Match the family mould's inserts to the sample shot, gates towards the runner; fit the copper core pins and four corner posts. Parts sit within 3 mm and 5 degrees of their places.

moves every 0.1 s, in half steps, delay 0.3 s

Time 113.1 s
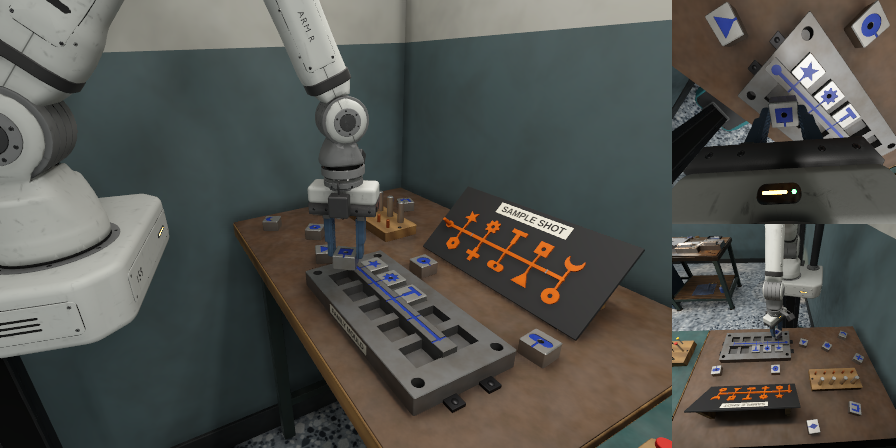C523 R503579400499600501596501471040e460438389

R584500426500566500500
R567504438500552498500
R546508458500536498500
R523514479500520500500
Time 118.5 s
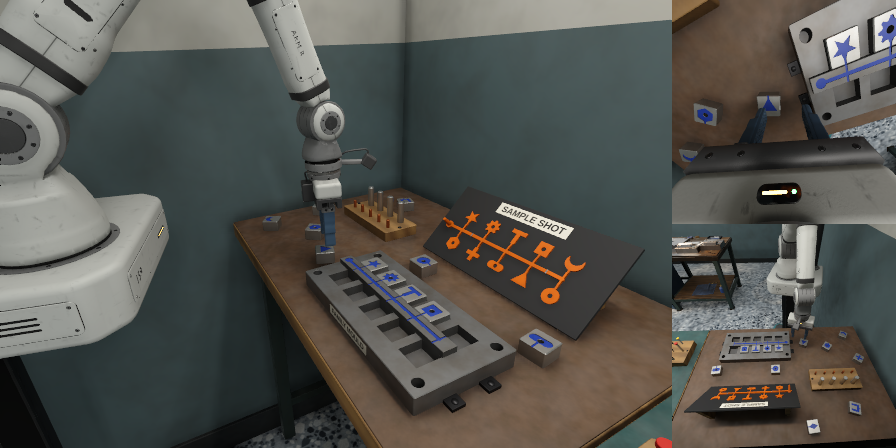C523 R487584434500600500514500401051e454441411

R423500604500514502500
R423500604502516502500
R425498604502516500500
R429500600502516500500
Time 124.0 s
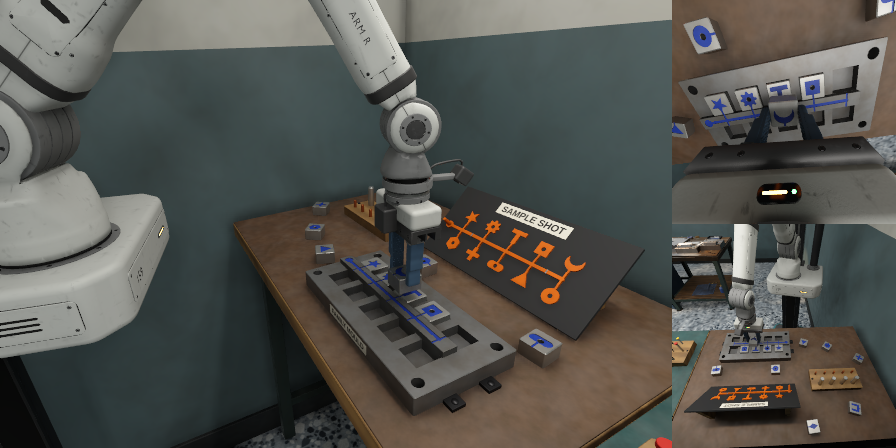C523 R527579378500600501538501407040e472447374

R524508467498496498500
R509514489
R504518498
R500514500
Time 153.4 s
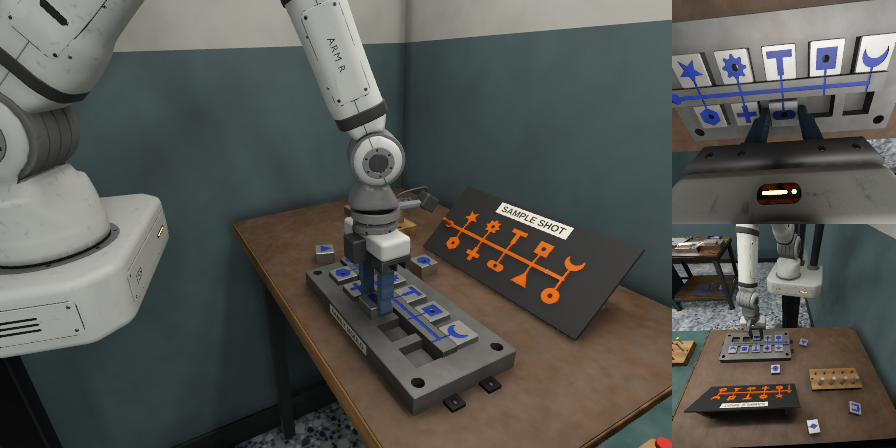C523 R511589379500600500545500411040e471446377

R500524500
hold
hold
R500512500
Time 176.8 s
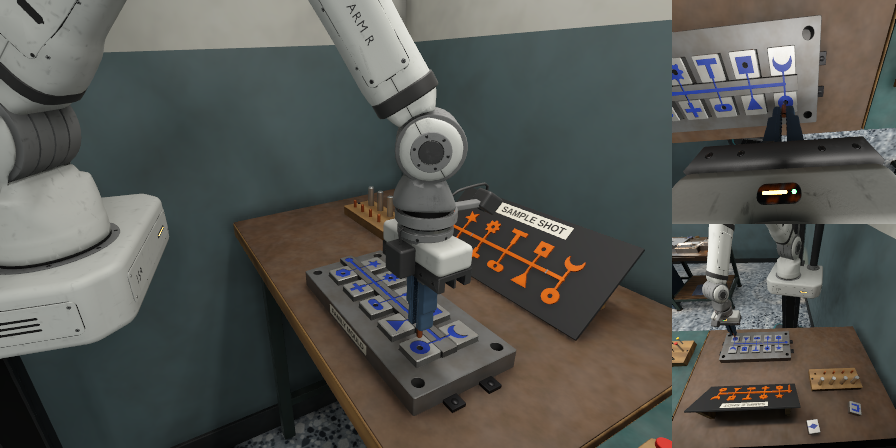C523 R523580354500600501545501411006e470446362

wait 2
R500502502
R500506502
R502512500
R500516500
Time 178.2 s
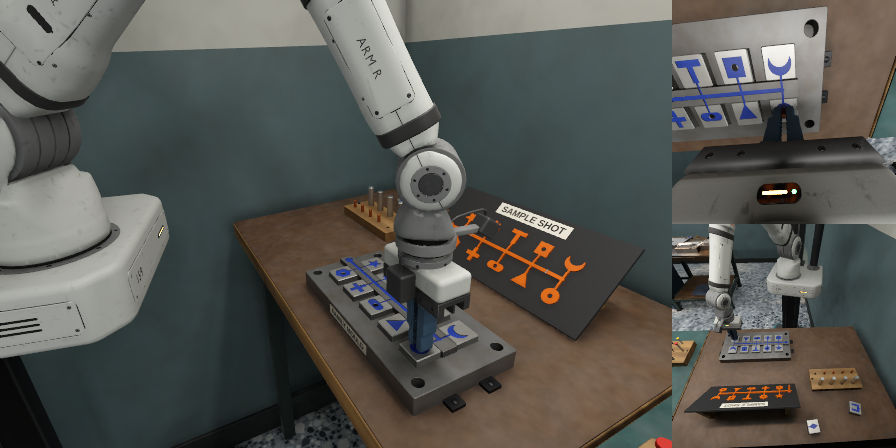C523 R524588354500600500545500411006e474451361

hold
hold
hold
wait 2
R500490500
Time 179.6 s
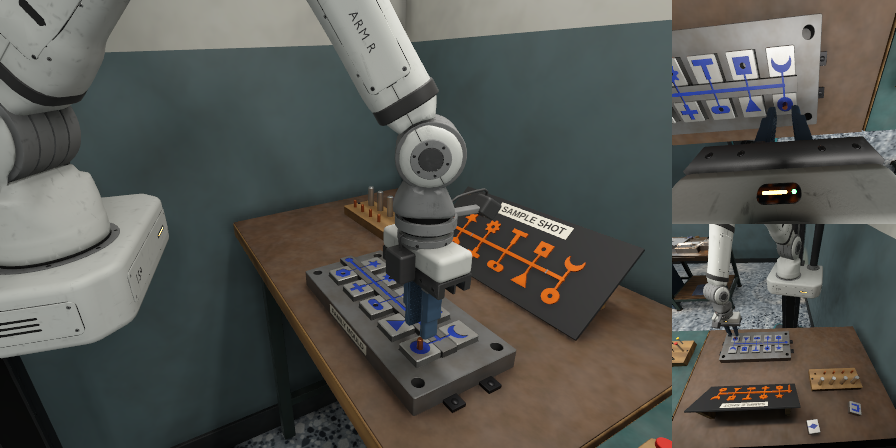C523 R524581356500600500545500411021e470446364

R496500622
R496500624
R498498624
R498498624
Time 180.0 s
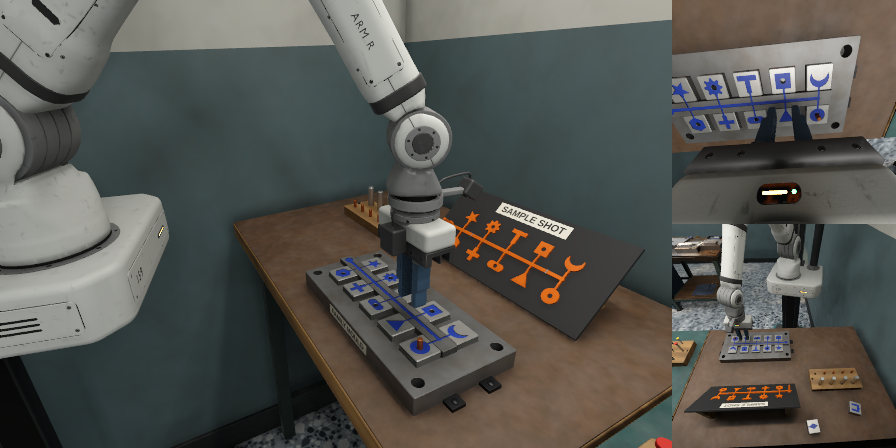C523 R523581373500600500545500411021e470445373

R498500624
R496500624
R496500624
R496500622
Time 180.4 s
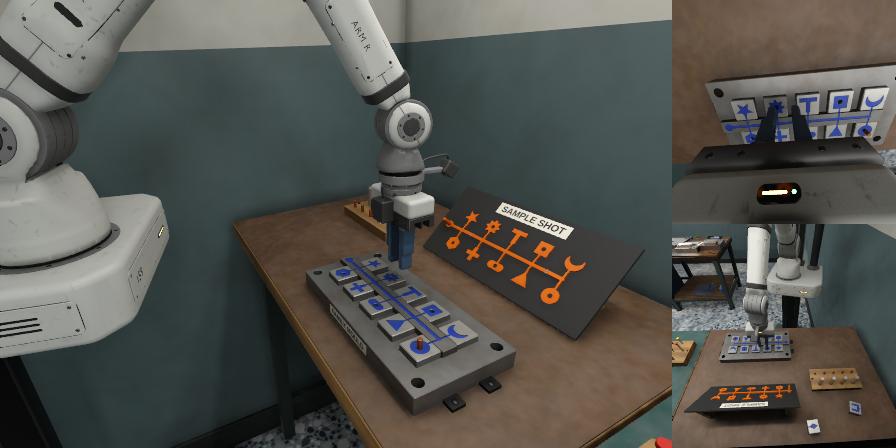C523 R523581403500600499545499411021e469447392

R498498622
R498498624
R496498624
R496500622
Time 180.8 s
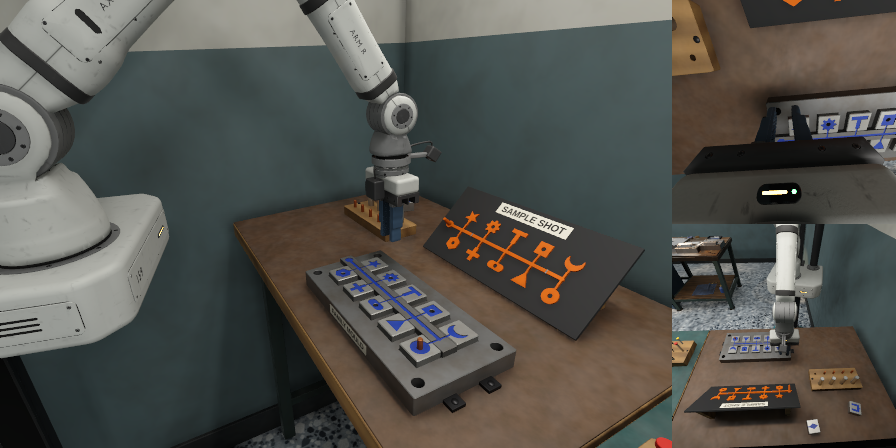C523 R522581429500600499545499411021e468451406

R498500620
R497502606
R498506582
R499512550
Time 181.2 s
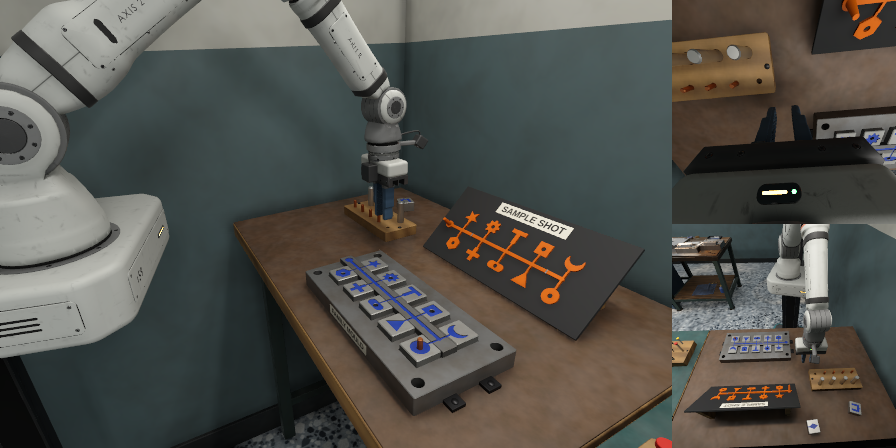C523 R522581455500600499545499411021e466458420

R499518522
R500518506
hold
hold
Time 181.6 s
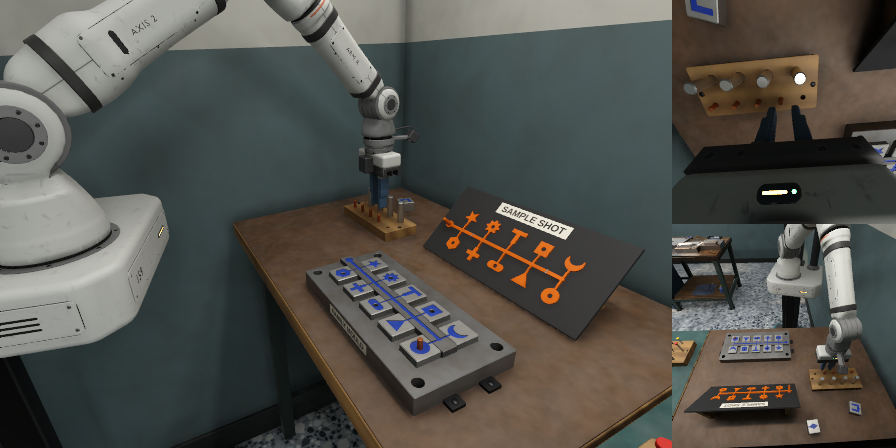C523 R521583470500600499545499411021e466463427

hold
hold
R498510500
R498522500
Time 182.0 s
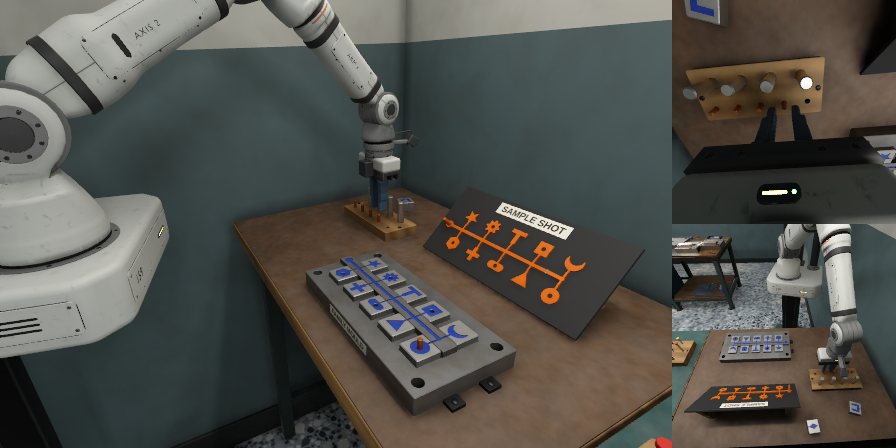C523 R521585470500600500545500411021e466464427

R500526500
R502524500
R500516500
R498510500500500500479
hold
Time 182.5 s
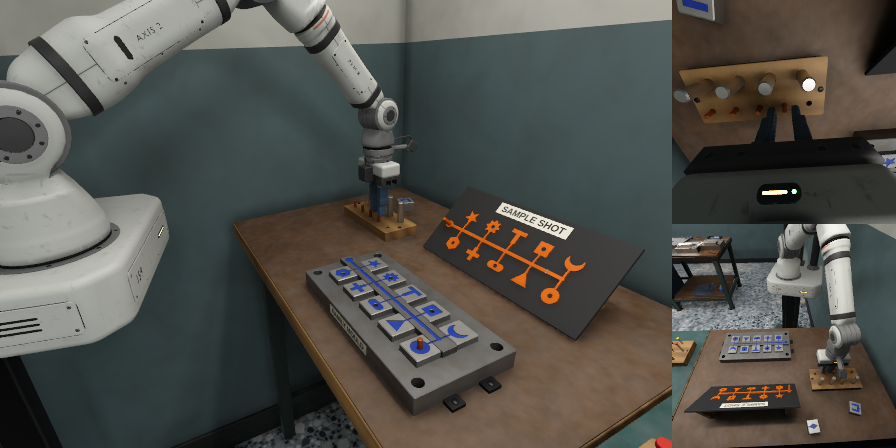C523 R521588470500600500545500411021e467466428

hold
hold
hold
hold
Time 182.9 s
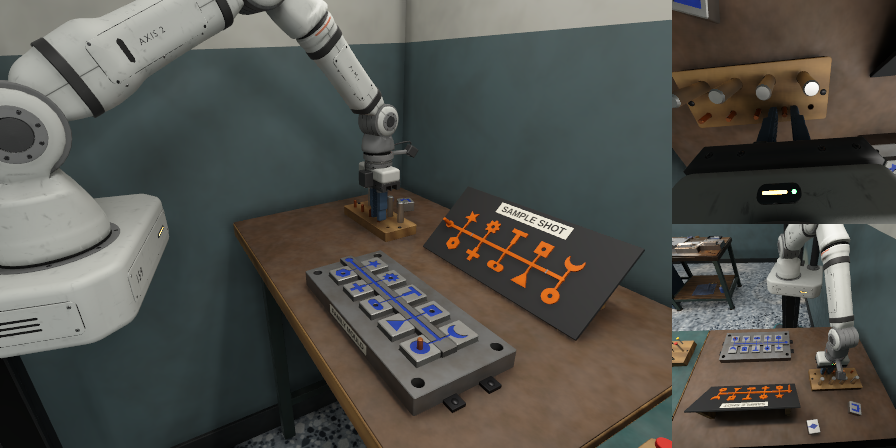C523 R521591470500600500545500411009e468468428

R500496500
R500480500
R500462498
R500444494
R501440486
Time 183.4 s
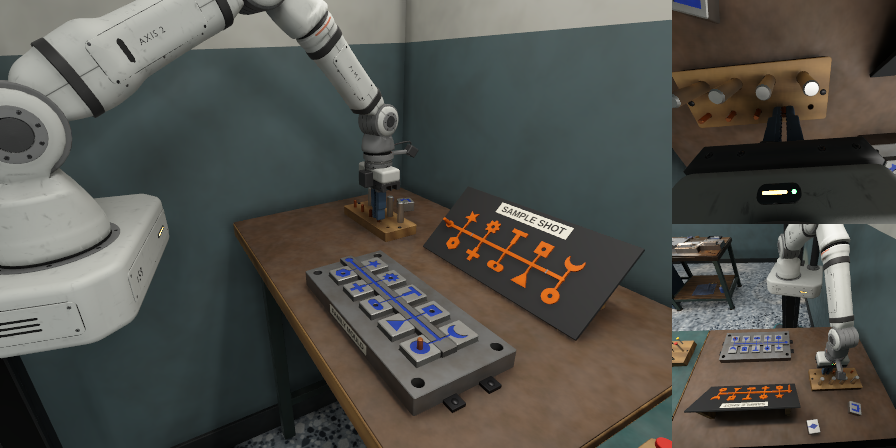C523 R521591470500600500545500411006e468468428

R504458460
R506484430
R511498401
R514500383
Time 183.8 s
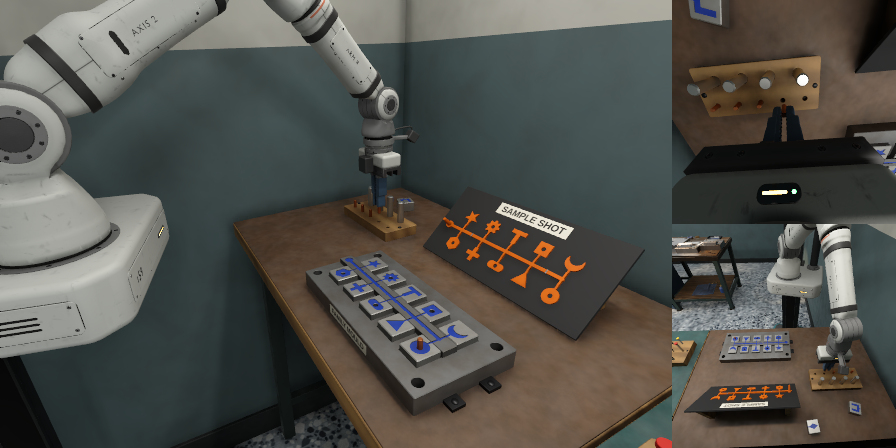C523 R521579468500600500545500411006e465459424

R513500373
R513500371
R513500373
R513500373
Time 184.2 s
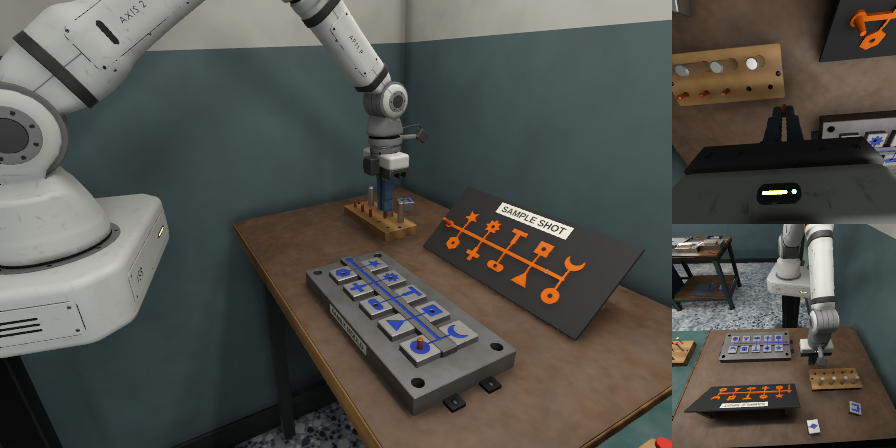C523 R524578447500600500545500411006e467453411

R515498373
R513498373
R513500373
R513500373
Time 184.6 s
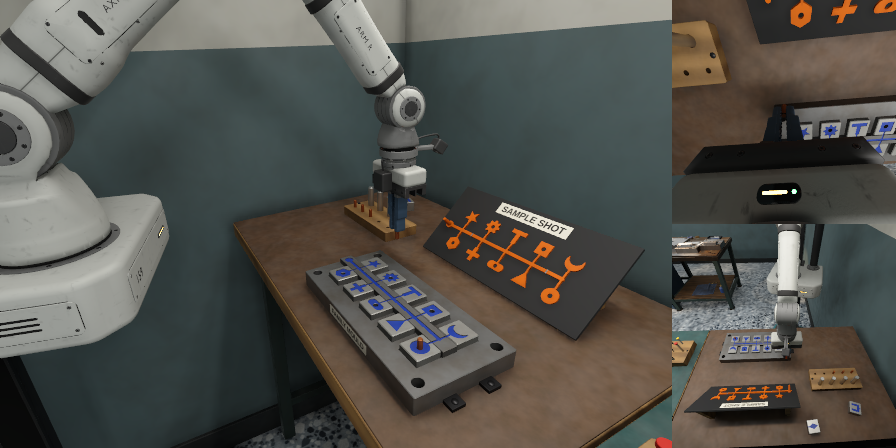C523 R527579423500600500545500411006e469449401

R514500375
R514500381
R511504401
R506508428
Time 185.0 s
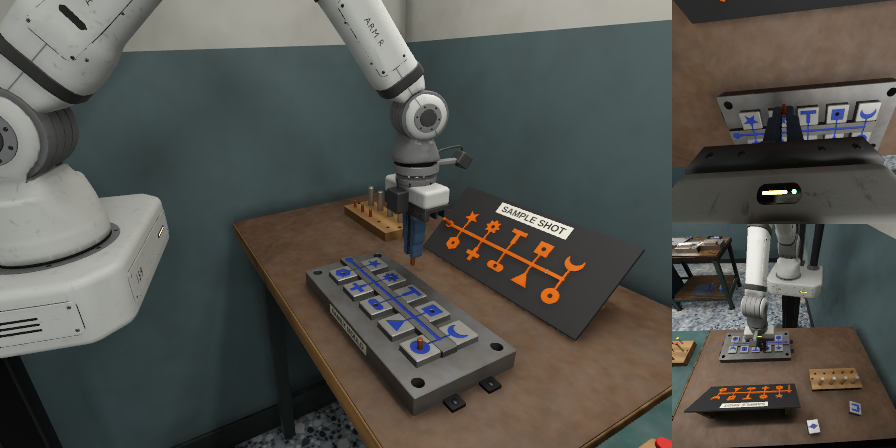C523 R529579396500600501545500411006e471447386

R504516462
R501520486
R500514500
hold
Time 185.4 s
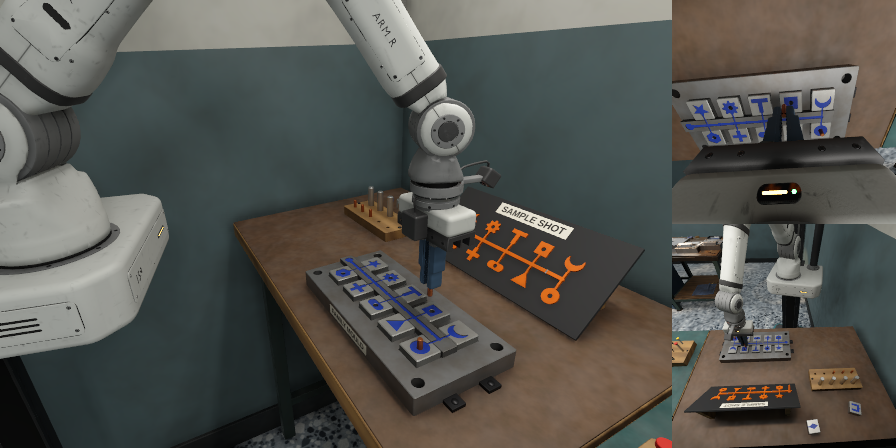C523 R532580374500600500545500411006e474449373

hold
R500500500
hold
R500504500
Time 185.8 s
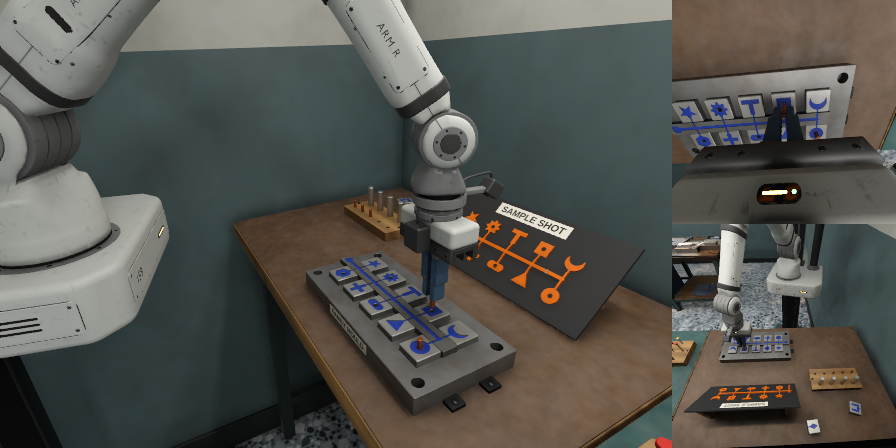C523 R532582374500600500545500411006e474450373

R500506500
R500512502
R500516500
R500518500
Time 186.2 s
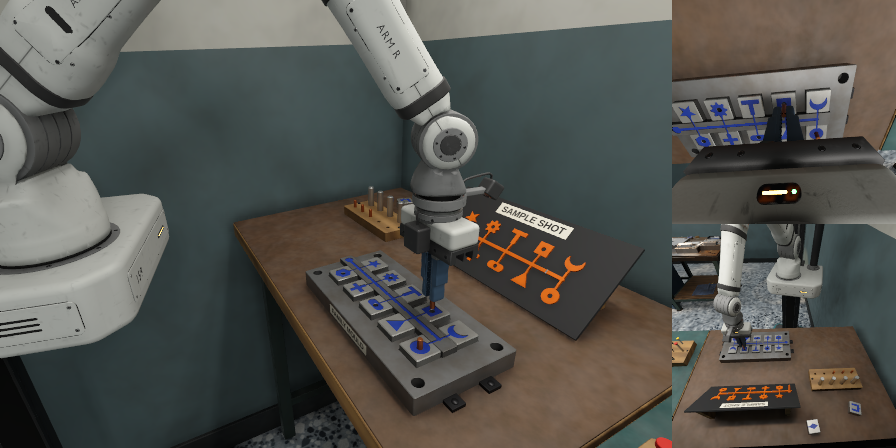C523 R532583374500600500545500411006e475450373

R500520500
R500516500
R500512500
hold
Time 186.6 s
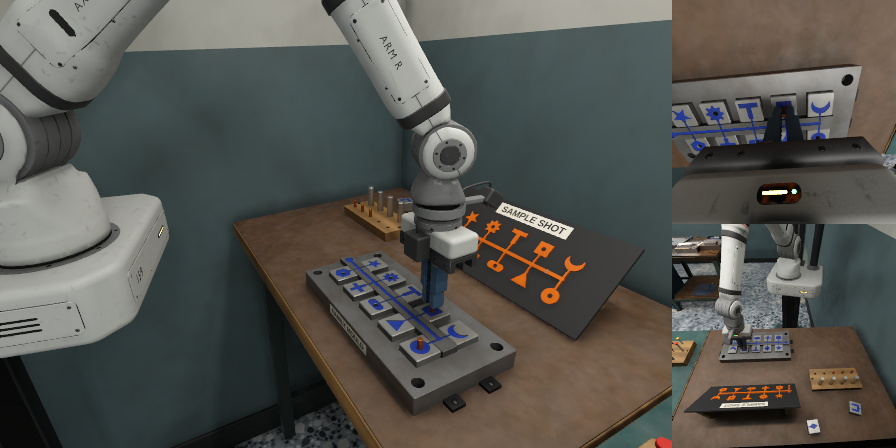C523 R532587374500600500545500411006e477453373

hold
R500502500500500500515
hold
hold
hold
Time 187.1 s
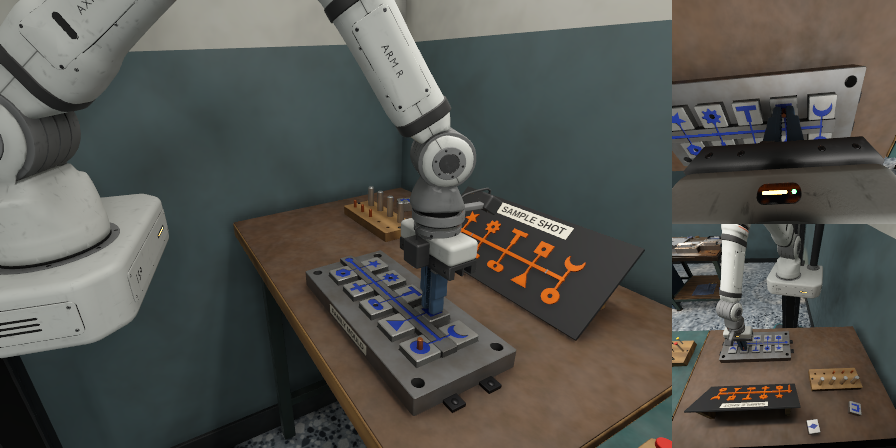C523 R532588374500600500545500411006e478454373

hold
hold
R498496500
R498482500
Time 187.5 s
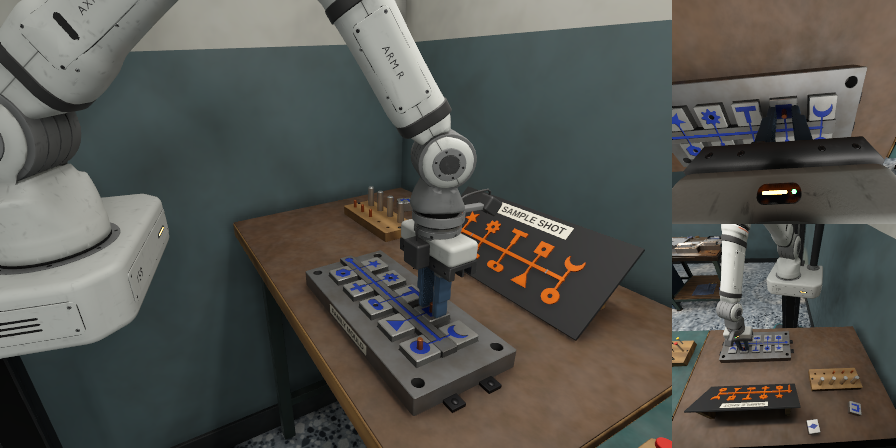C523 R532589374500600500545500411021e478454373

R500466500
R500462502
R498470506
R495482526
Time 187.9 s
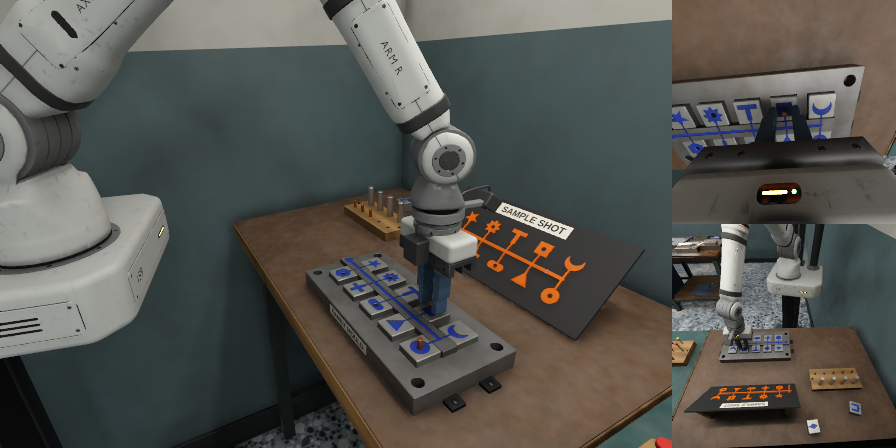C523 R532585374500600500545500411021e476452373

R493494552
R488500585
R486500611
R482498623
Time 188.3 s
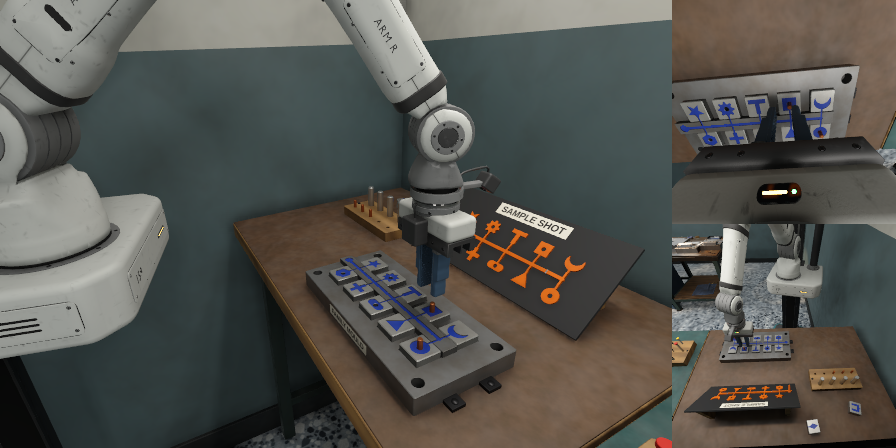C523 R531581379500600500545500411021e473449377

R480498625
R480500625
R482500625
R482500625
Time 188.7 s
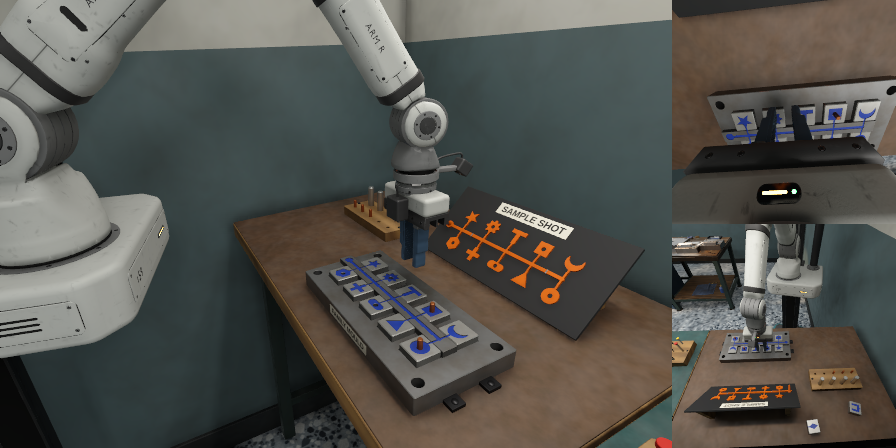C523 R528581400500600499545500411021e472449387

R482500625
R480500625
R482498625
R482498625
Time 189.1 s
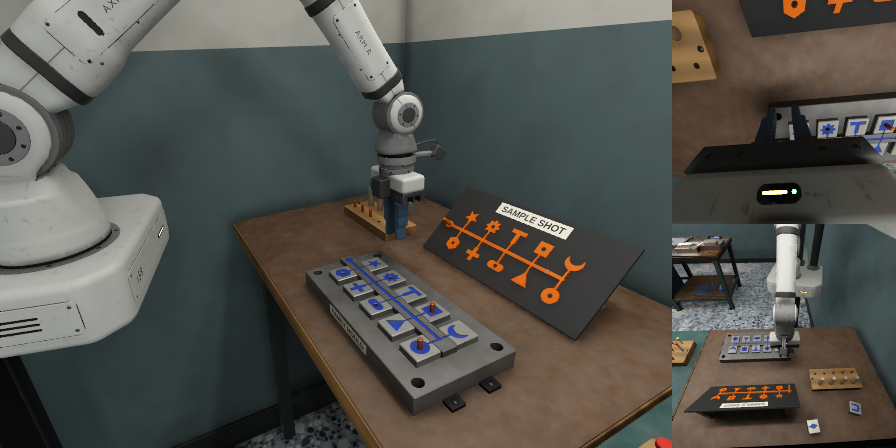C523 R524581430500600499545499411021e469451405

R482498625
R480500623
R482500619
R485504597
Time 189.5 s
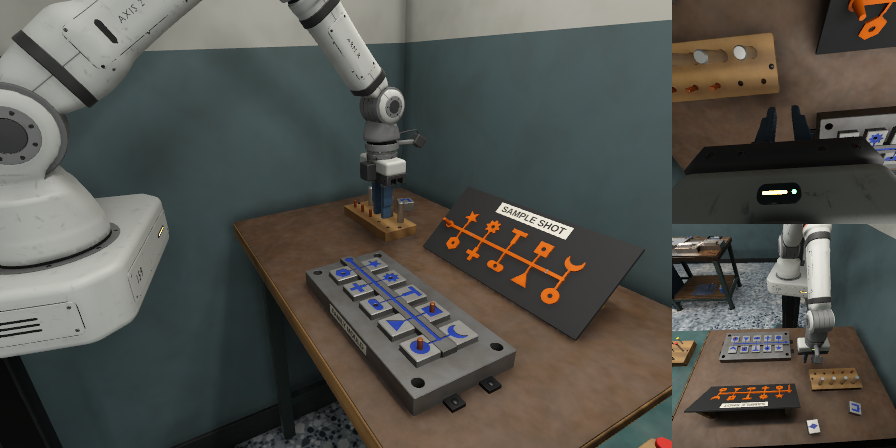C523 R520581457500600499545499411021e465456419

R490508571
R496516536
R499520512
R500514502502500500500
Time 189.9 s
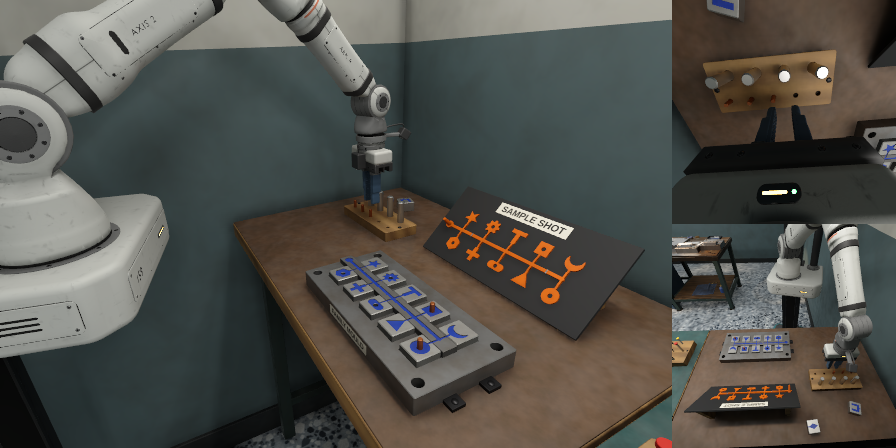C523 R517582477500600499545499411021e463463430

hold
hold
hold
R500510500
